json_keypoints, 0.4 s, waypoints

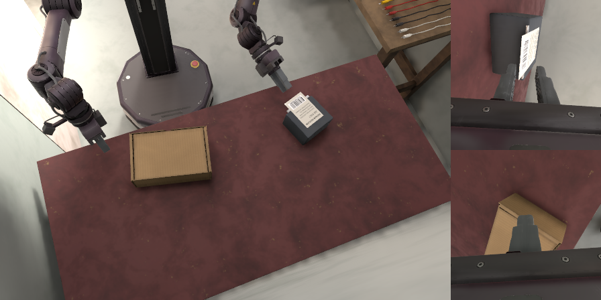R 617 -207 984, 38 16 -91, -84 -35 -41, 0. L 512 398 917, 87 40 -31, 28 14 95, 26. Base. Camera 1054 10 1975, -33 12 -94, 25 97 3
{"right": {"points": [571.4, -225.9, 1093.9, 625.2, -203.5, 988.5, 608.3, -210.4, 980.3]}, "left": {"points": [408.4, 350.7, 954.1, 518.6, 401.3, 939.2, 505.9, 395.1, 895.4]}, "base": [0.0, 0.0, 0.000]}

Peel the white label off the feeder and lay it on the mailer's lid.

{"right": {"points": [572.6, -226.0, 1093.3, 626.5, -203.5, 987.9, 609.3, -210.6, 979.6]}, "left": {"points": [447.1, 367.8, 942.9, 557.2, 418.5, 927.6, 544.3, 412.2, 883.8]}, "base": [0.1, -0.1, 0.000]}
